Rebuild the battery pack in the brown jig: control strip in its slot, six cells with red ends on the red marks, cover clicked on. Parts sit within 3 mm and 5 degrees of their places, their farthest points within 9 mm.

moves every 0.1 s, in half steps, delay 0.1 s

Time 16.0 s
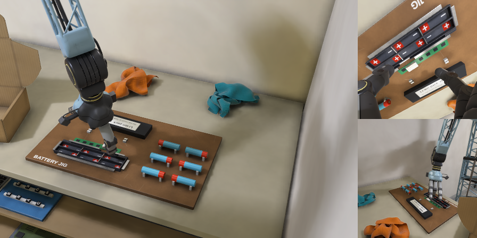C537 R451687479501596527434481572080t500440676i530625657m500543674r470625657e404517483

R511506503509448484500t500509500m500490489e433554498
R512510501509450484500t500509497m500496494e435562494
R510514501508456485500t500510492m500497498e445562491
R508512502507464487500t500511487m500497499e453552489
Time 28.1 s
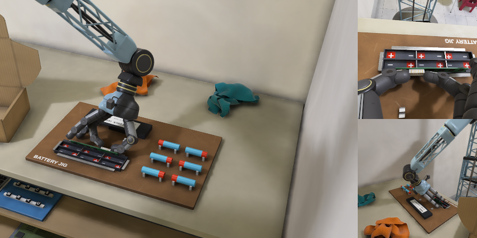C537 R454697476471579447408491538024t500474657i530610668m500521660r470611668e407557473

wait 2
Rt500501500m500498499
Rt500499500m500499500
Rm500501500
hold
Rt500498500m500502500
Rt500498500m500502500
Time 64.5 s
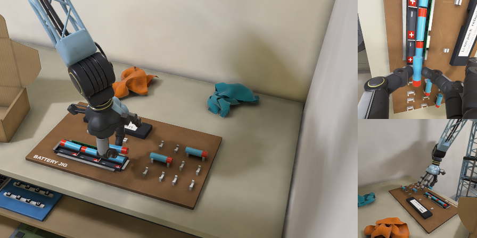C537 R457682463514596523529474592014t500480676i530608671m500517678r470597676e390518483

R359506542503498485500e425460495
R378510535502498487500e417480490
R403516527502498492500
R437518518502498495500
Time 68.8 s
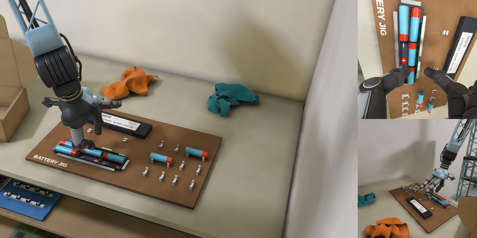C537 R454682470516596523528473592028t500473676i530624657m500524678r470622659e395516483

R636498486496500514500e587538494
R628502488498500513500r500503497e619522488
R629510489498500513500e640510481
R611516490497502511500e622514477
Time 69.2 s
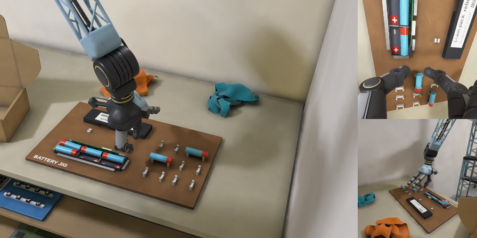C537 R481682468507598521530478593028t500473676i530624657m500524678r470622659e418522481

R580518493498500508500
R539518497500500504500
R517514498
R504508500
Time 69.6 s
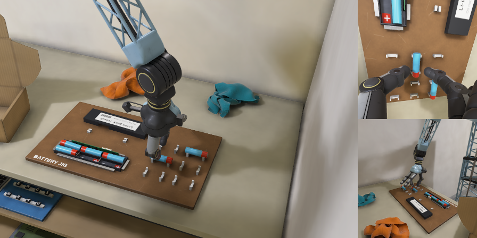C537 R496686466501598520532481593028t500473676i530624657m500524678r470622659e431525477

hold
hold
hold
hold
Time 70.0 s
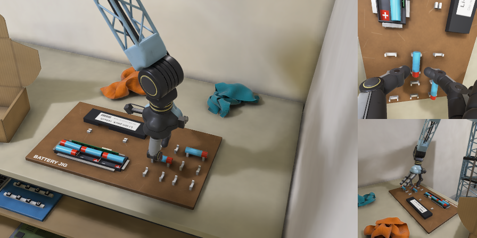C537 R496687466502598520532481593028t500473676i530624657m500524678r470622659e431525477

R500502500
R500508500500502500500
R498518501
R499526503498502501500
R500532504
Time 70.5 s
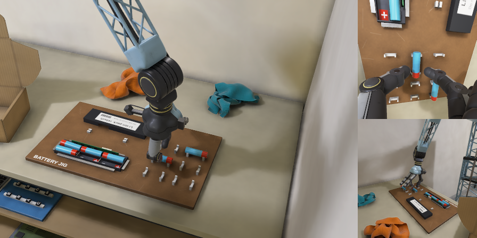C537 R496689466502598520533481593028t500473676i530624657m500524678r470622659e432528477

R501530506
R500522504
R499512503
R500504500
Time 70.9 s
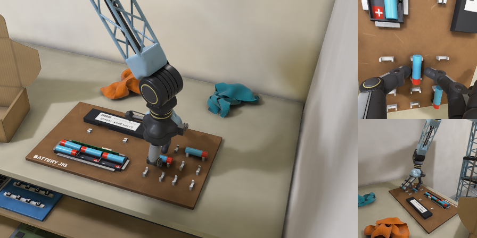C537 R496694467502598519533482593028t500473676i530624657m500524678r470622659e433531476

hold
hold
Rt500503500m500497500r500503497
Rt500504500m500495500
Rt500504500
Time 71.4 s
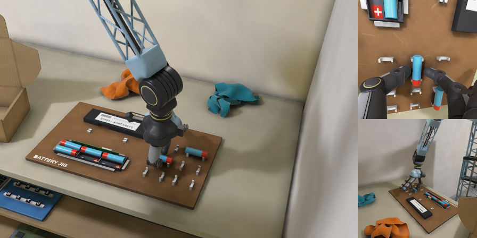C537 R496695467502598519533482593024t500475676i530624657m500522678r470622660e433531476

Rt500504500m500495500r500503497
Rt500504500m500495500
Rt500504500m500495500
Rt500499500m500499500
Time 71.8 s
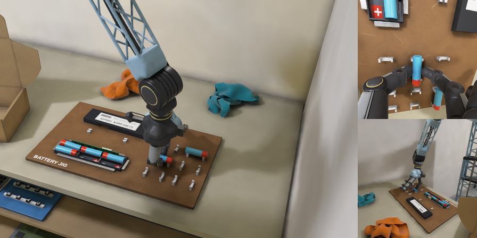C537 R496695467502598519533481593016t500479676i530624657m500518678r470621660e433531476

Rt500503499i500499501m500495498r500502498
Rt500506498i500495504m500490496r500499501
Rt500508497i500492506m500487495r500495504
R500498500i500493506r500493506
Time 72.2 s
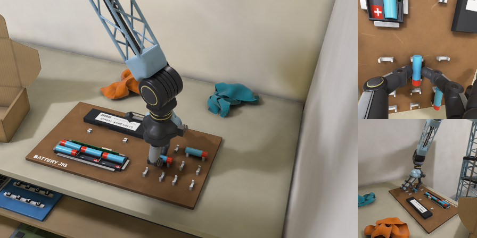C537 R496695467502598519533481593014t500479676i530619661m500516678r470619662e433531476

R500492500t500508497i500492506m500487495r500492506e496496502
R500476500i500492506r500493505e489486506
R497458499i500492506
R488446499502500499500i500492505r500499501
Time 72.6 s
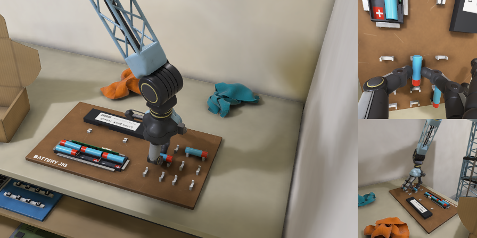C537 R496690467502598519533481593013t500479675i530611668m500516678r470607671e431528477

R472444499501500497500
R445456500501500493500
R414476501501498486500i500495502
R393492499502498483500i500494503e380490522
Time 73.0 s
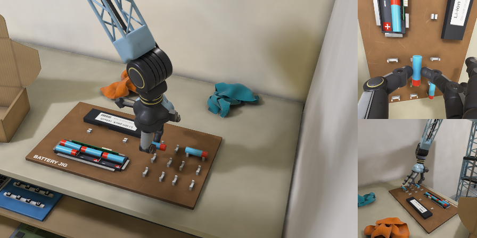C537 R486682467507598521532478592013t500479675i530604672m500516678r470608670e419520481

R379498500503498480500e383486516
R374500498502496478500i500494503e389478510
R371504497502496478500e391482504
R374508498500498479500e390492498
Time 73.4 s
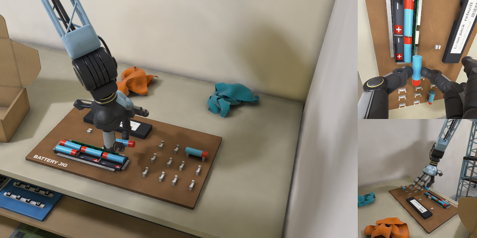C537 R461682467520595523526472592013t500479675i530597676m500516678r470608670e396517483

R388512499501498481500e380504492
R408518498501498486500e375526484
R438518499501498490500e399530482
R467516502
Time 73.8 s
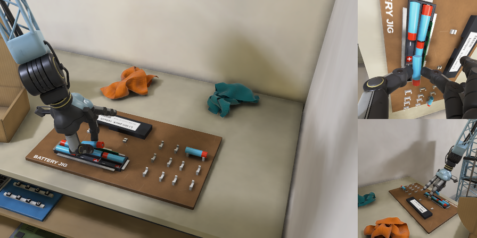C537 R442685467530592524522469593013t500479675i530596676m500516678r470608670e372520480

R491510500501500497500
R500506500
hold
hold
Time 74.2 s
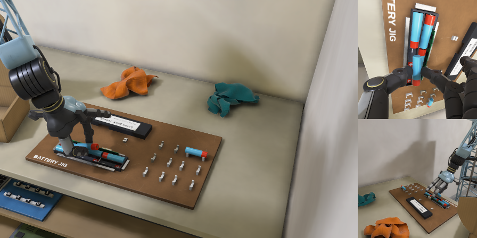C537 R441686467531592524522468592013t500479675i530596676m500516678r470608670e369522480

hold
hold
R502500499
R500504500501502502500
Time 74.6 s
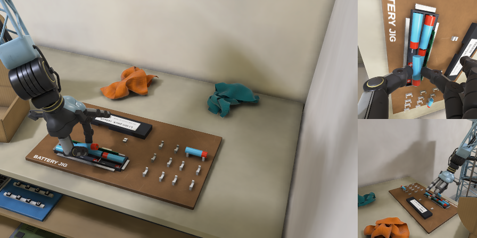C537 R441686467531592524521468592013t500479675i530596676m500516678r470608670e369522480

R500510500
R502516499502504504500
R502520499
R500524500501502502500
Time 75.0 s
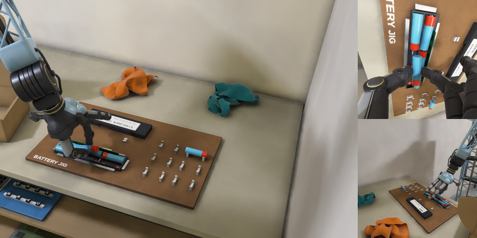C537 R441689467530592524524468592013t500479675i530596676m500516678r470608670e372524480

R497522499
R497516499
R496508500
R495504503
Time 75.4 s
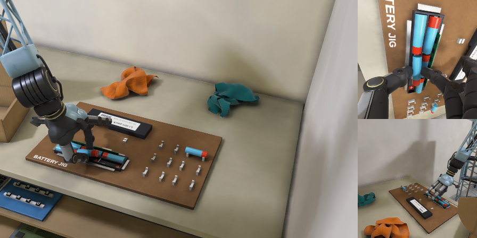C537 R441693467530592524524468592013t500479675i530596676m500516678r470608670e372527479

hold
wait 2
R498502501t500506498i500499500m500491497
R496502500t500502499m500497499
Rt500499500i500501500m500501500
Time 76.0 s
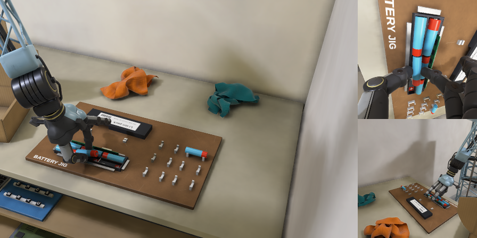C537 R440693468530592524524468592013t500479675i530595676m500516678r470608670e372527479

R496500502i500501500
Rt500499500m500501500
Rt500498500m500501500
Rt500496500m500503500
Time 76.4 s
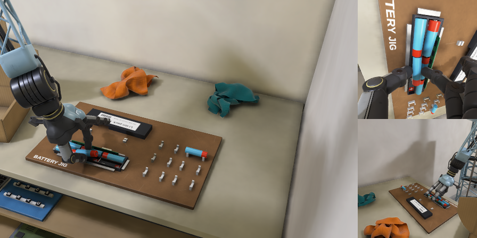C537 R439693468530592524524468592016t500478675i530596676m500517678r470608670e371527479

R500498500t500494500m500506500
R502488499t500493500m500506500
R502476499m500503500
R507462501t500499500i500511494m500502500r500506496
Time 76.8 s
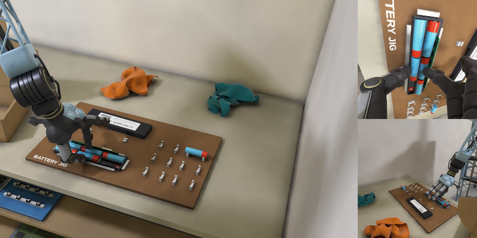C537 R439691468530592524524468592026t500473675i530596676m500522678r470608670e371525480

R516454500499500503500t500502500i500517490r500509494
R543460504500500504500i500517490r500512491
R574472506499500507500i500516489r500510491e597468516
R609488509499500512500t500500501i500513490r500508493e607490513
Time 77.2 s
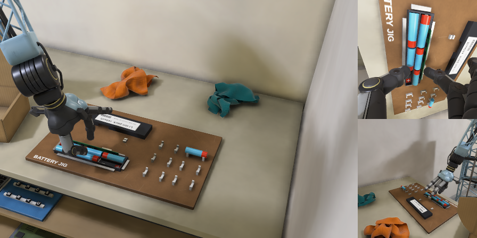C537 R445683468528593524525468592027t500474675i530613667m500524678r470617664e382517482

R634494512499500514500t500500501r500505496e601510506
R646498509497500515500i500505495r500503497e598530499
R649498510497500515500r500505496e588538495
R646500509497500515500i500502498e577554490
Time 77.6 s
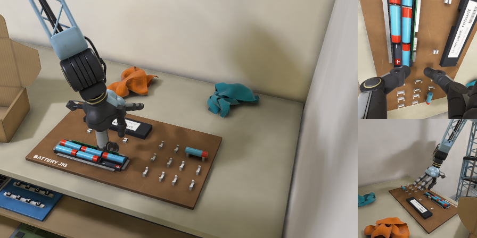C537 R471682470519595523527472592027t500474676i530623658m500524678r470621660e402521483

R640500511499498514500e588546486
R635500511499498514500e617526480
R637502510499500514500e641512471
R632508508499500512500e631518465
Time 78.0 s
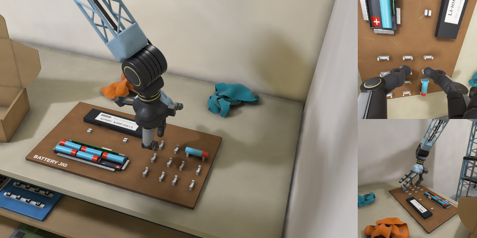C537 R500682472509597521529477593027t500474676i530625656m500524678r470624657e424528479

R616514508499500512500
R581518506
R550518505500500504500
R520516503
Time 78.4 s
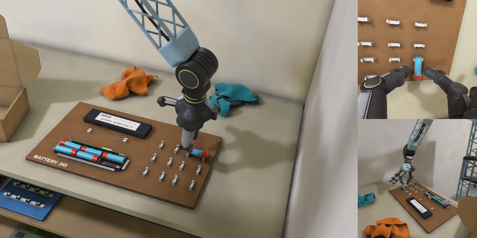C537 R521685473502598520531481593027t500474676i530625656m500524678r470624657e443533472

R505510502
R498504501
hold
hold
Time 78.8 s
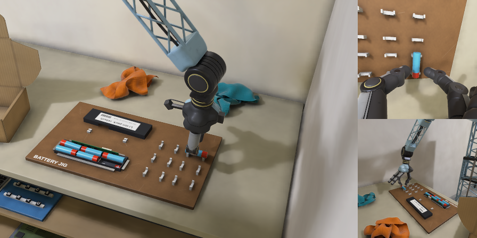C537 R522687474501598520531480593027t500474676i530625656m500524678r470624657e444534471

hold
R500502500
R500506500500502500500
R501516502500504500500
R499526503500506500500
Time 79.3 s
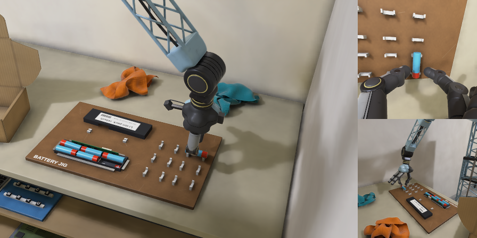C537 R522688474501598520532480593027t500474676i530625656m500524678r470624657e444535471

R500532504
R501530506
R502520504
R501510502
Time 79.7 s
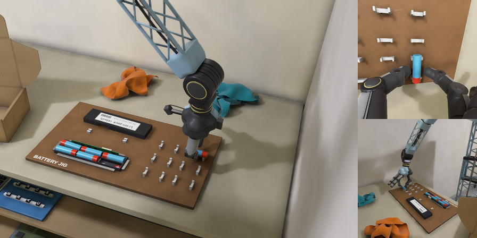C537 R522694475502598520534481592027t500474676i530625656m500524678r470624657e445539469

R500504500
hold
hold
Rt500504500m500497500
Rt500505500m500496500
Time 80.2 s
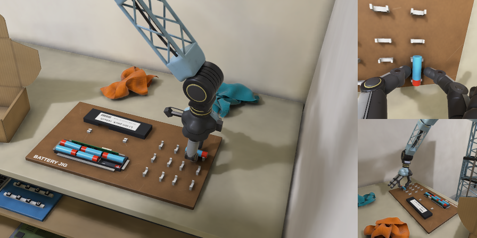C537 R522695475502598520534481592026t500474676i530625656m500523678r470624657e445540469

Rt500505500m500496500
Rt500505500m500496500
Rt500505500m500496500
Rt500502500m500496500
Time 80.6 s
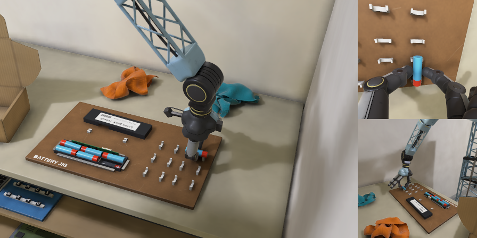C537 R522695475502598520534480592016t500480676i530625656m500519678r470624657e445540469

Rt500502499i500499501m500497499r500499500
Rt500505498i500496504m500492497r500496503
Rt500509496i500493506m500488495r500493506
Ri500493506m500488495r500492506
R500496500t500509497i500492506m500488496r500492506
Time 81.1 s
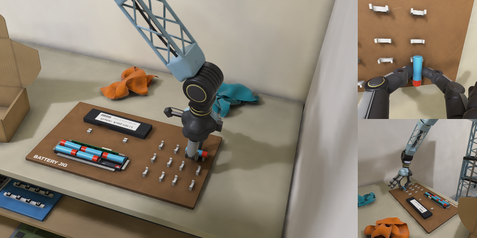C537 R522695475502598520534480592014t500481676i530620661m500518677r470620661e445540469

R500490500i500492506r500492506
R500476500i500492506r500492505
R497458499i500492505m500487495r500492505e487470514
R488444499499500498500i500492505r500492505e477458521
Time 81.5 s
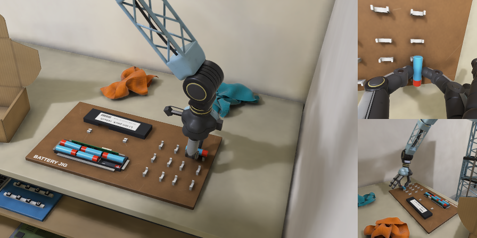C537 R522692475502598520534480592014t500481676i530611668m500518678r470609668e444536470

R472444495500500496500i500492505r500492505e464452526
R444456489501498493500i500492505r500492505e438458532
R409478479501498490500i500493504r500492504
R381492474501498486500
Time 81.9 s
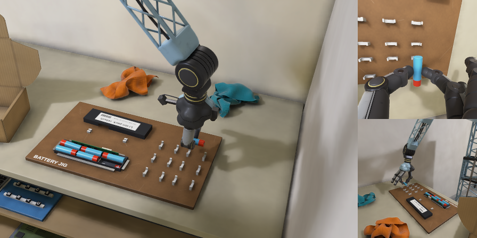C537 R515682473505598521532478592014t500481676i530601674m500518678r470600674e432528476

R367498472502498483500e404464529
R359500472502496483500i500498500r500498501e421454522
R362502468500498484500e432454517
R365506469500498484500i500498501e425470513
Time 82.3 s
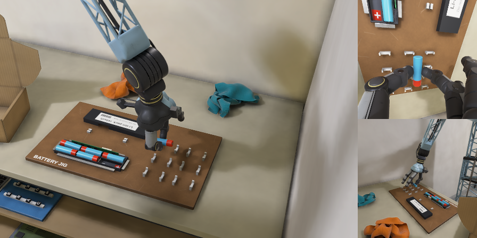C537 R488681468516596523528473592014t500481676i530597675m500518678r470596676e414520482

R369508473500498484500e425484509
R381514474501498486500e428500505
R412518480501498488500e428512502
R443520488501498493500
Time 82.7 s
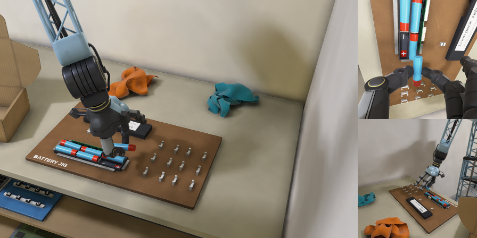C537 R463683462527593525524469592014t500481676i530596676m500518678r470595676e398520483

R472516495
R490510499
R500504500
hold
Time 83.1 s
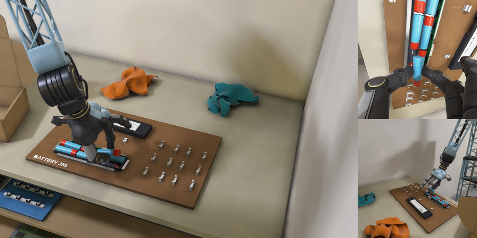C537 R458686461529593525522468592014t500481676i530596676m500518678r470595676e393523482

hold
hold
hold
hold
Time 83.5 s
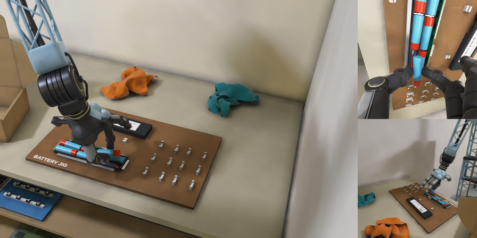C537 R458686461528593525522468592014t500481676i530596676m500518678r470595676e394523482

R500502500499502498500
R500510500501504497500
R500516500501504497500
R502522499
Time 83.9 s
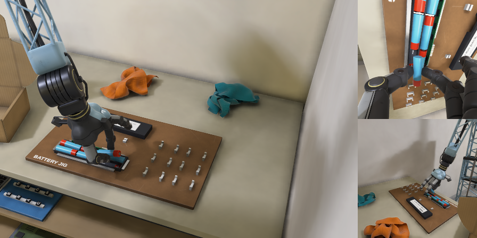C537 R458688461530592524524468592014t500481676i530596676m500518678r470595676e392525482

R500522500
R498522501
R498516501
R496510500
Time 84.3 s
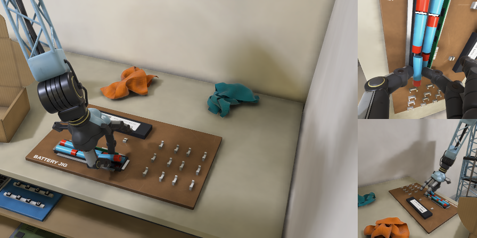C537 R458692461530592524524468592014t500481676i530596676m500518678r470595676e392529482

R494502501502502499500
R495502503
hold
hold
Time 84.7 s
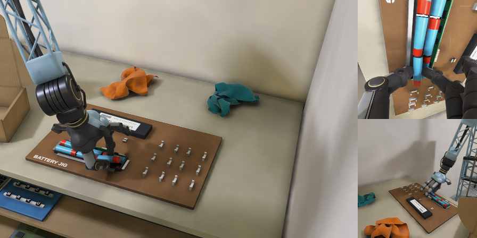C537 R457693461531592524525467591014t500481676i530596676m500518678r470595676e391529481

R496502502t500504499m500494498
R495502503t500501500m500499500
R495502503t500499500m500501500
hold
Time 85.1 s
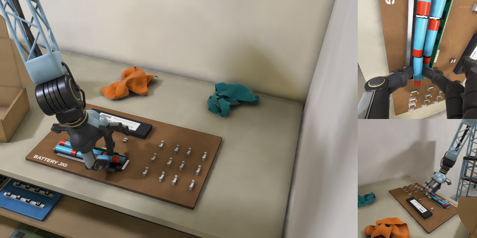C537 R456693462531592524525467591015t500481676i530596676m500519678r470595676e390529481

Rt500498500m500500499
Rt500497500m500500499
Rt500493500i500502499m500504499r500502499
R498498501t500487500i500515492m500509500r500515492
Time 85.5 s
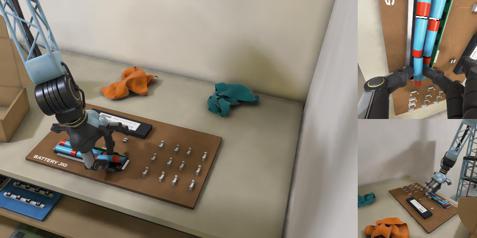C537 R456693462531592524525467591017t500480675i530596676m500521678r470595676e390529481

R500488500t500482501i500517490m500511501r500519489
R500476500t500478501i500516490m500512501r500519488
R500460504498500501500t500485500i500513491m500511500r500516489
R500452516497500504500t500490500i500512490m500512500r500511491
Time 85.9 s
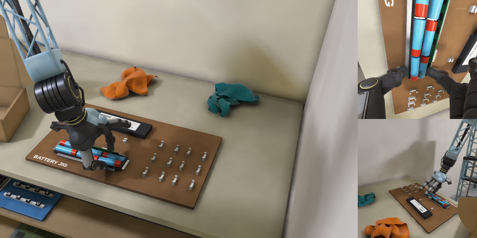C537 R456690462531592525525467591047t500462676i530613666m500533678r470614665e390524482

R501460545493502508500t500492500i500509493m500512500r500507494e541426508
R504474571490502515500t500494500r500504497e569418506
R506486590489504517500e590424501
R506494595487504518500i500501499e606432495
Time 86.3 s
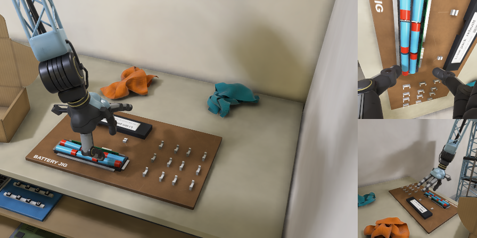C537 R456683472525595520527474592069t500453676i530624658m500545678r470624657e402510483

R505498593487504518500
R506500590487502518500
R507502585489502517500
R507504585491502516500
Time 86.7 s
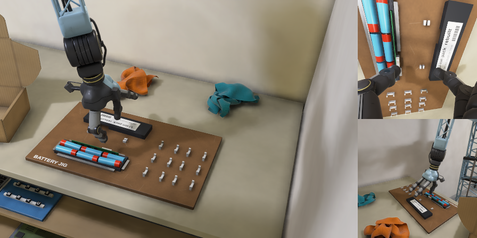C537 R457683490514598510532486594071t500452676i530624657m500546678r470624657e427501479

R505508584491504516500
R504518582491504516500
R505522568492504514500
R504522541496502509500
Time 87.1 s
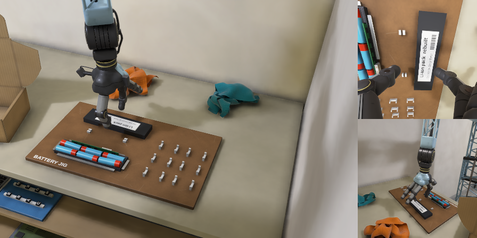C537 R458685506504600503535496593071t500452676i530625657m500546678r470624657e450507471

R501516518498500505500
R497510504
hold
hold
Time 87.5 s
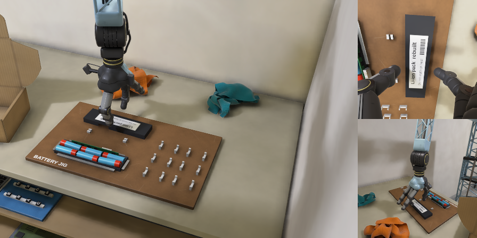C537 R458688510501600501536499593071t500452676i530625657m500546678r470624657e454511469

hold
R499502498
R500508500
R502518499
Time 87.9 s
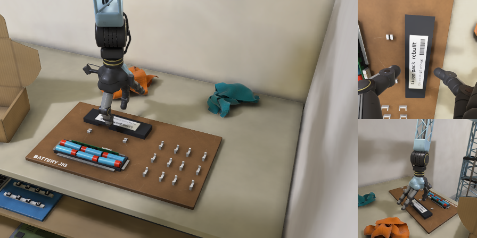C537 R458688510501600501536499593071t500452676i530625657m500546678r470624657e454511469

R501528497
R500534496
R500532500
R501522502
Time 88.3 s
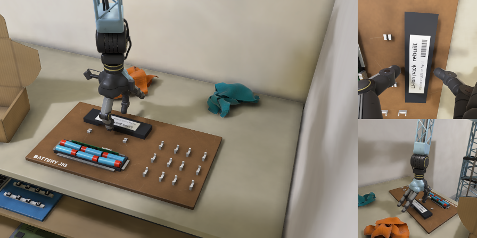C537 R459694510501600501536499593071t500452676i530625657m500546678r470624657e454517469

R500512500
hold
hold
Rt500502500m500498500
